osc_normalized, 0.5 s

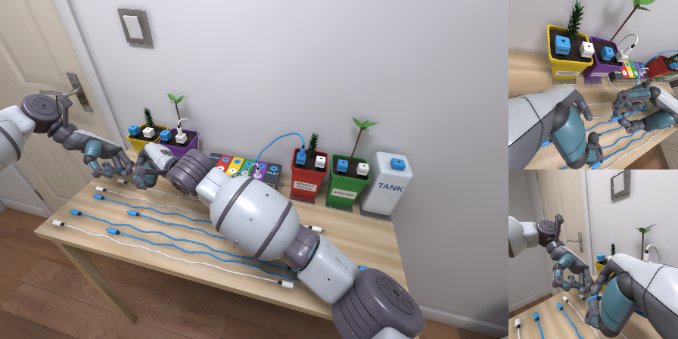R 745 414 115, -11 68 -73, 83 46 30, 2, tips 25 40 133, 28 67 138, 9 57 82. L 730 478 104, -53 -69 -49, -79 18 59, 15, tips 24 -33 133, 26 -83 135, 8 -54 93. Base. Camera 334 -27 578, 74 18 -65, 25 -97 2

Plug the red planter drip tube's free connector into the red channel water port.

[0.395, -0.481, 0.087, -0.538, -0.321, 0.241, 1.00, 0.000, 0.000, 0.000, 0.000, 0.000, 0.000, 0.000, 0.000, 0.000, -0.046, -0.041, 0.136, 0.327, -0.583, -0.305, 0.42, -0.011, 0.058, 0.038, -0.010, -0.058, 0.038, 0.000, 0.000, 0.000, 0.000, 0.000, 0.000]
